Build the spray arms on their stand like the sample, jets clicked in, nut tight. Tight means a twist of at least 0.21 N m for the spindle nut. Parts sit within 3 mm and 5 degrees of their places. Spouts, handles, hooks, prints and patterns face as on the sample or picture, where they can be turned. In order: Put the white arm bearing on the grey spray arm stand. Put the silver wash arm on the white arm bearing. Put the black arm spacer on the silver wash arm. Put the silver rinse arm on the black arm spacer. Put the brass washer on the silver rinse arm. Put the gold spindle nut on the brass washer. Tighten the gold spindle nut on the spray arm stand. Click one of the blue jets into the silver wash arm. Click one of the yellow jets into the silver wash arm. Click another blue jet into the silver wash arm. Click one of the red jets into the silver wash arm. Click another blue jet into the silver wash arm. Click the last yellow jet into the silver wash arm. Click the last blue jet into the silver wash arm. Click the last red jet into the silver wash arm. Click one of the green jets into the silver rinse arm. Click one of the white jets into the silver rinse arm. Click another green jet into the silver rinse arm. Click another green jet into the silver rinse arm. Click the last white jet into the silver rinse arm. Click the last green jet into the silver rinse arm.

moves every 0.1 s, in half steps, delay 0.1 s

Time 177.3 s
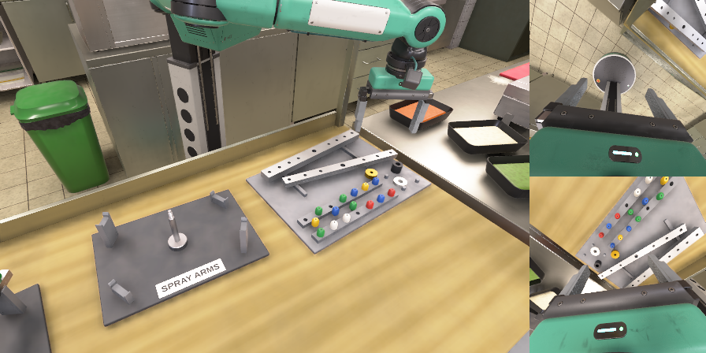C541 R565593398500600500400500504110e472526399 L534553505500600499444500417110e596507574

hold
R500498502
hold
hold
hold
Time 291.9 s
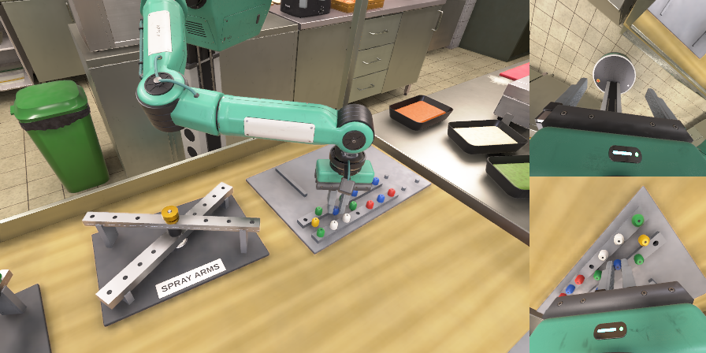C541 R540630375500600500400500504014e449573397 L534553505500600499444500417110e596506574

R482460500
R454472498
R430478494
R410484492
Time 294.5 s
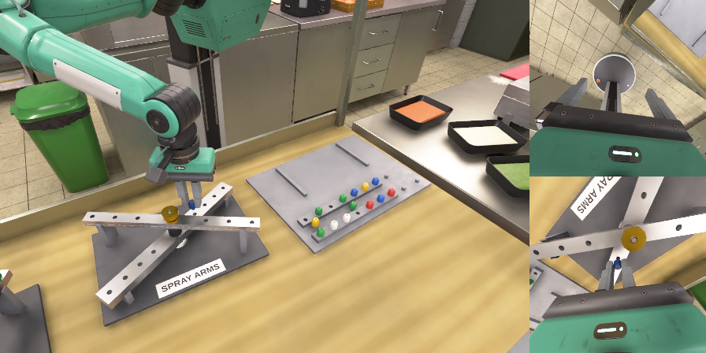C541 R461620366500600500400500504014e380540405 L534553505500600499444500417110e596506575

R499522506
R500516504
R500514504
R500512504
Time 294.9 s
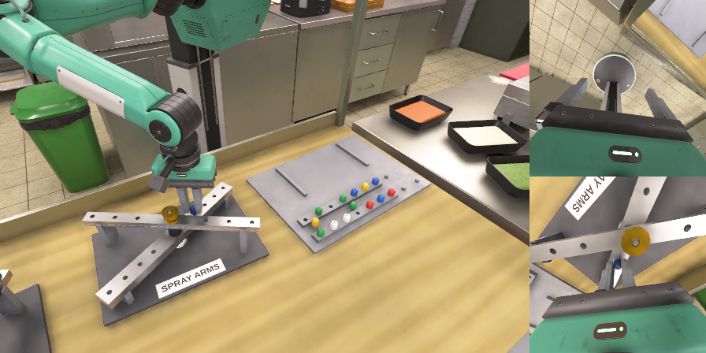C541 R461624366500600500400500504014e381541405 L534553505500600499444500417110e596506575

R500506502
hold
hold
R500500502500500500512
hold
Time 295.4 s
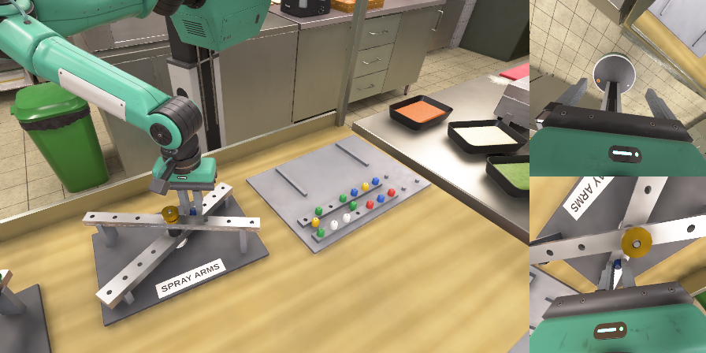C541 R461625366500600500400500504014e381542405 L534553505500600499444500417110e596506575

hold
hold
R500494504
R500482504
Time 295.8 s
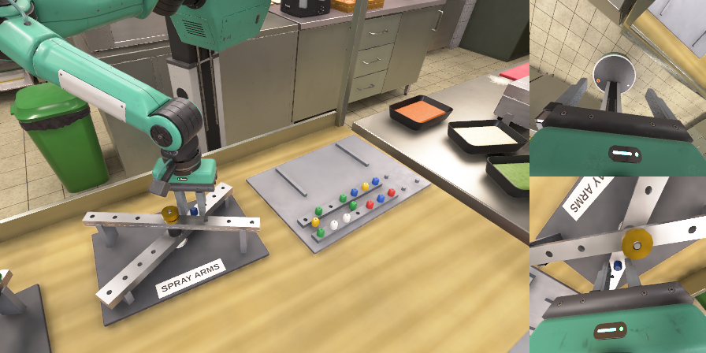C541 R461625366500600500400500504026e381542405 L534553505500600499444500417110e596506575

R500472504
R500478502
R498488502
hold
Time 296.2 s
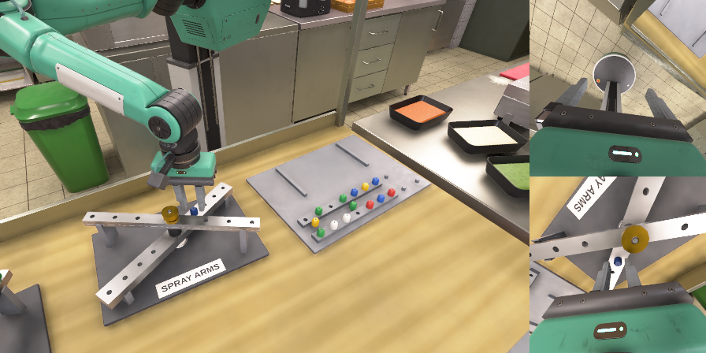C541 R461621366500600500400500504026e381540405 L534553505500600499444500417110e596506575

hold
R500498502498500500474
hold
R500498504500500500500
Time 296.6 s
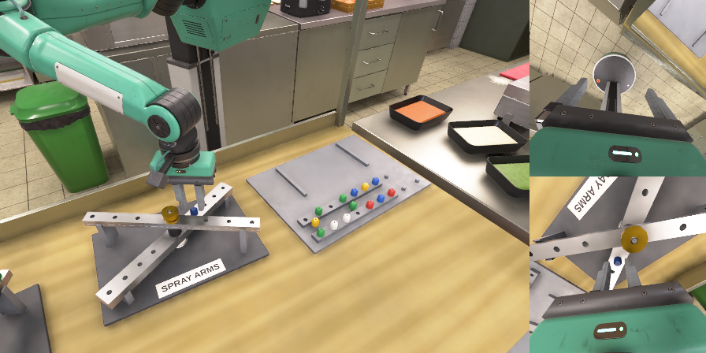C541 R461621366500600500400500504010e381540405 L534553505500600499444500417110e596506575

hold
hold
R498506502
R498516502
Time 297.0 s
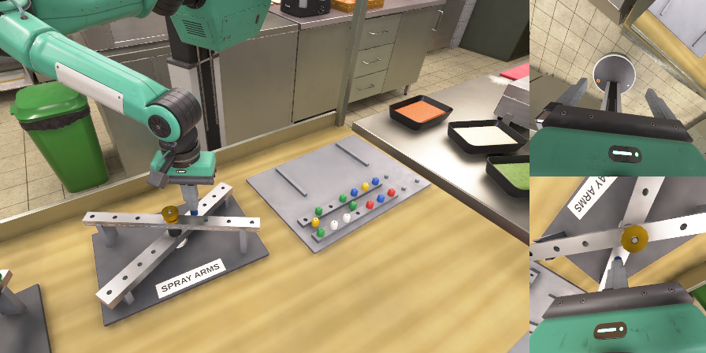C541 R461621366500600500400500504000e381541405 L534553505500600499444500417110e596506575

R500524502
R500534502
R500536502
hold
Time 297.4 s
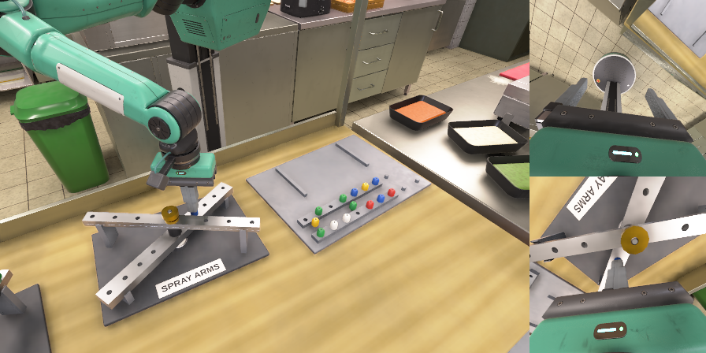C541 R461622366501600499400501504000e381541405 L534553506500600499444499417110e596506574

hold
hold
hold
R500516504
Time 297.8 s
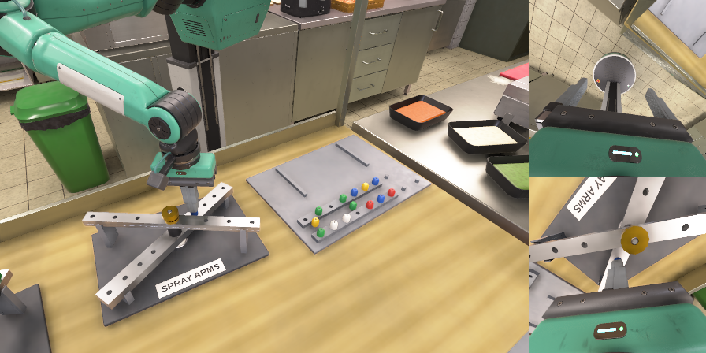C541 R461622366500600499400500504000e381541405 L534553506500600499444499417110e596506574

R500498504
R510486503
R524476504
R548478506
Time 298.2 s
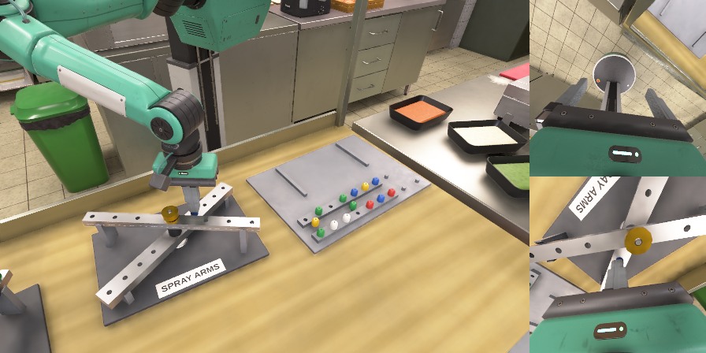C541 R464620366500600500400500504000e382542404 L534553505500600500444500417110e596506574

R572488507498500500528
R590500504
R596504501
R596506501
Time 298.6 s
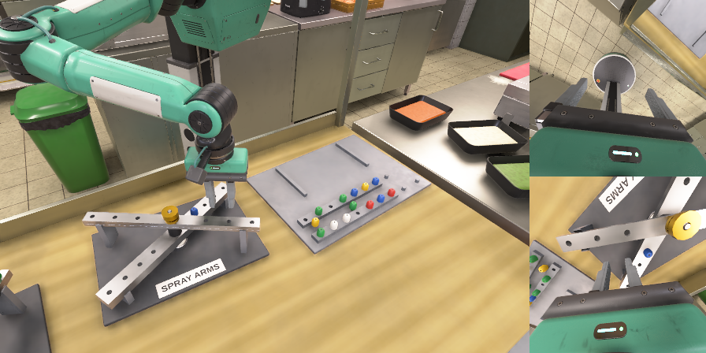C541 R482620366500600500400500504028e396555399 L534553505500600499444500417110e596506575

R596506503
R596506505e594544483
R596508505e596536487
R596510503
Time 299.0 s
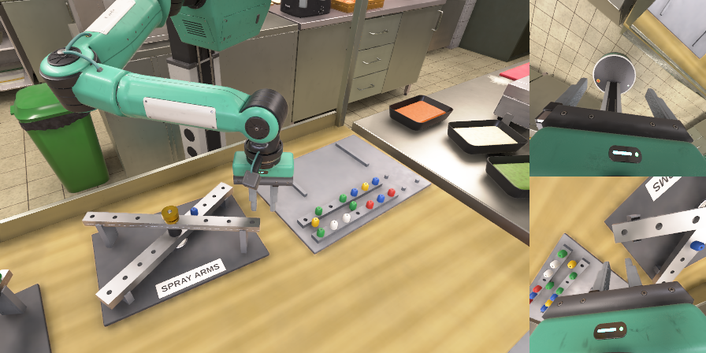C541 R504622366500600500400500504028e415565395 L534553505500600499444500417110e596506575

R594512503
R584512504
R570510503
R548510502
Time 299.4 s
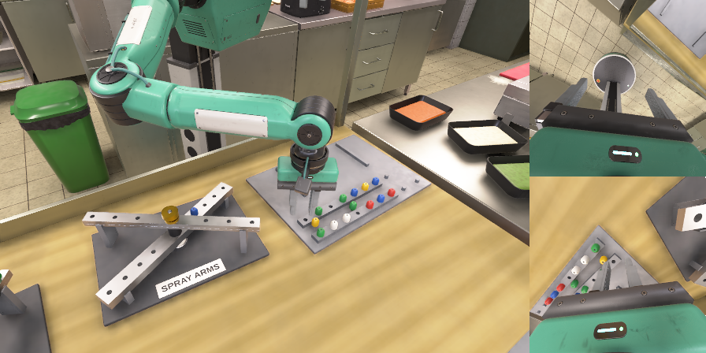C541 R523625366500600500400500504028e434570395 L534553505500600499444500417110e596506574

R530510503
R514506503
hold
hold
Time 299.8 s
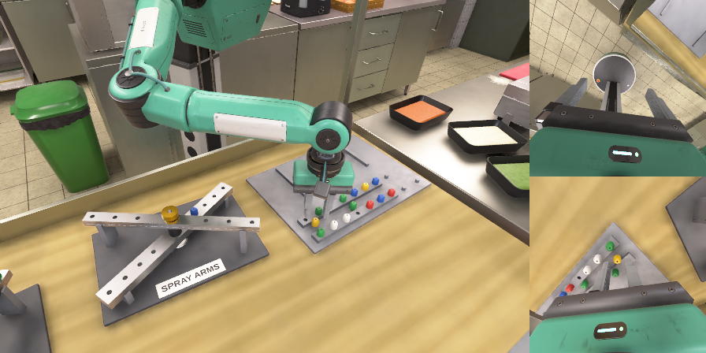C541 R527627366500600500400500504028e438571395 L534553505500600499444500417110e596506574

hold
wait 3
R500510502
R502524504
R502528504
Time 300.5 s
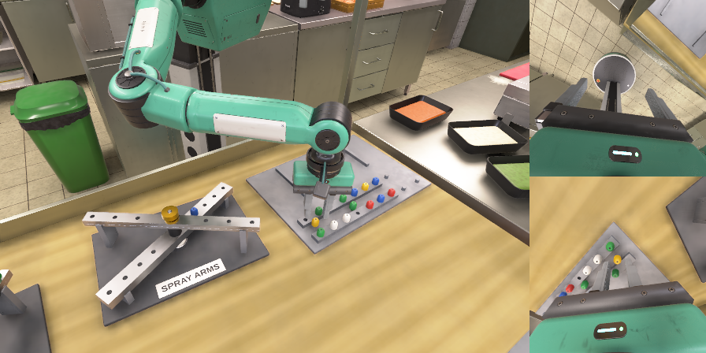C541 R527629366500600500400500504028e439572396 L534553505500600499444500417110e596506574

R500522502
R498510502
hold
hold
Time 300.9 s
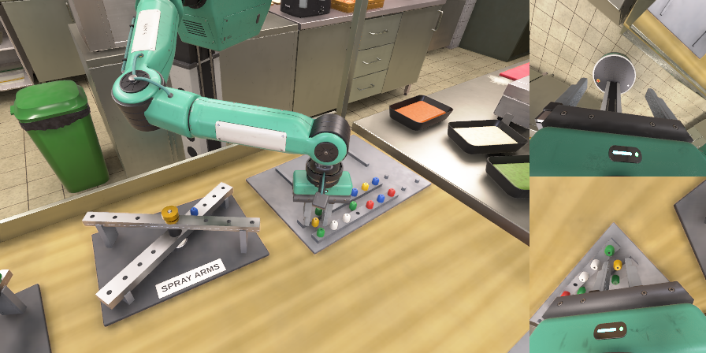C541 R527633366500600500400500504028e439574396 L534553505500600499444500417110e596506574

R500498504500500500472
hold
R500498502
hold
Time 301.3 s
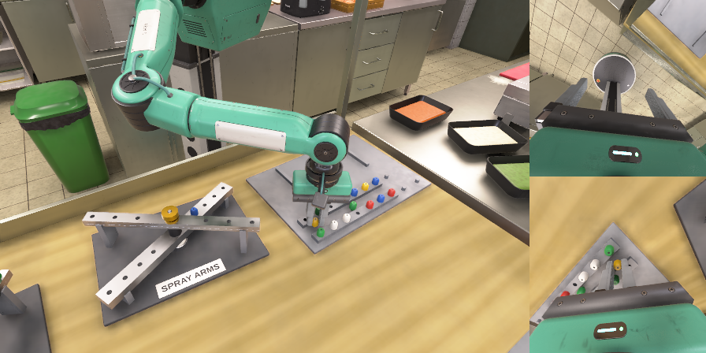C541 R527633366500600500400500504014e439574396 L534553505500600499444500417110e596506574

hold
hold
R498478502
R494460503
R471460505
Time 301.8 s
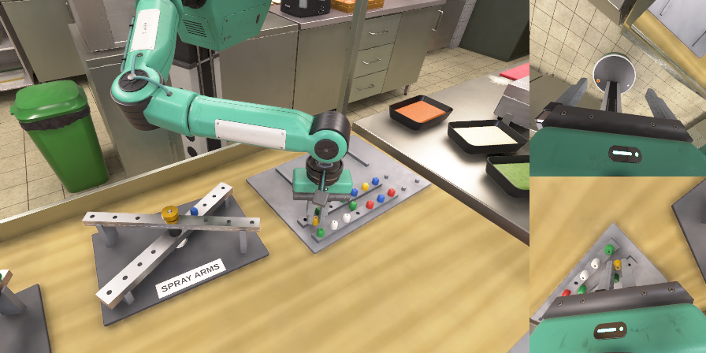C541 R527629366500600500400500504014e438572395 L534553505500600499444500417110e596506574

R445468509
R419472511
R402474513
R396474512
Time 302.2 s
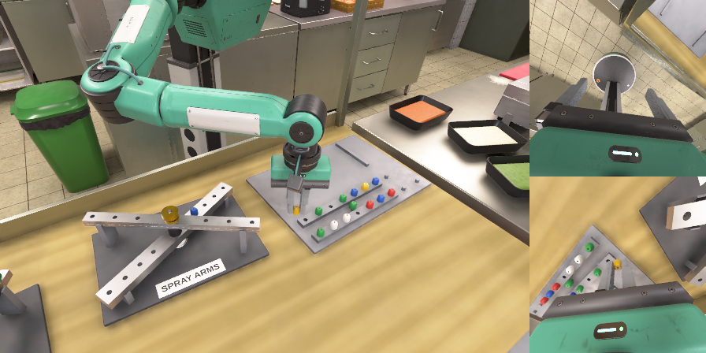C541 R510623368500600499400500504014e421567395 L534553505500600499444500417110e596506574

R396476512
R396478512
R398480513
R398482513
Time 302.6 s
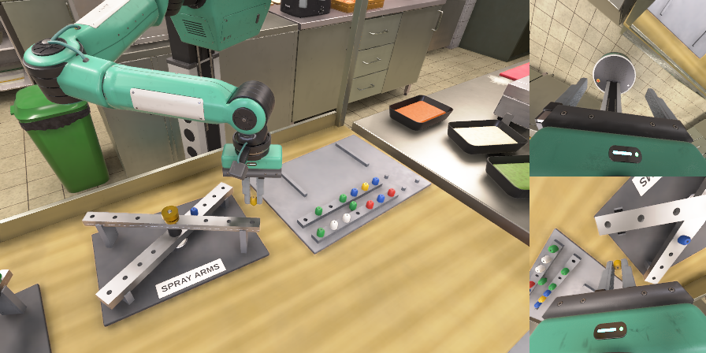C541 R488619370500600499400500504014e399556398 L534553505500600499444500417110e596506575

R400484513
R413488512
R431494510
R455504506
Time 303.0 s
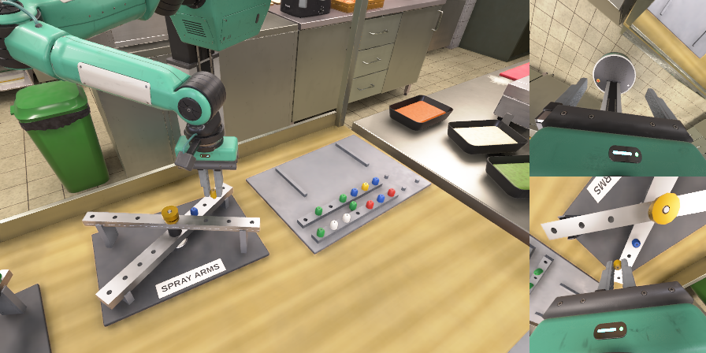C541 R469617372500600500400500504014e383543404 L534553505500600499444500417110e596506575

R478512504
R492510503
hold
hold
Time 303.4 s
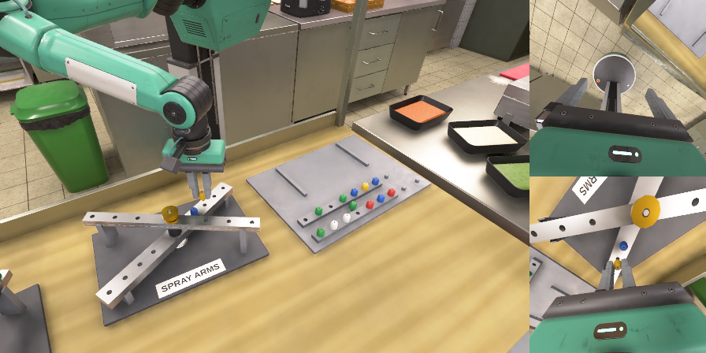C541 R466619372500600500400500504014e381541405 L534553505500600499444500417110e596506575

hold
hold
hold
hold
R501508506
